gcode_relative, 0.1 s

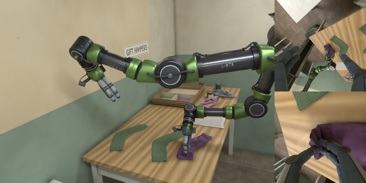R 491 25 816, -6 46 -89, 12 -88 -46, 0, tips 0 -10 145, 12 5 146, -12 5 147. L 716 330 1217, -42 -21 -88, 76 -62 -21, 100, tips 0 59 145, 12 -58 147, -12 -58 147. Base. Camera 163 1040 1500, 49 -82 -29, -87 -49 -8

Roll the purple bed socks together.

T1 G91 G1 X0.1 Y-1.0 Z-0.6 A-4.0 B-0.6 C0.1 S0.0
T2 G91 G1 X0.0 Y0.0 Z0.0 A0.0 B0.0 C0.0 S100.2
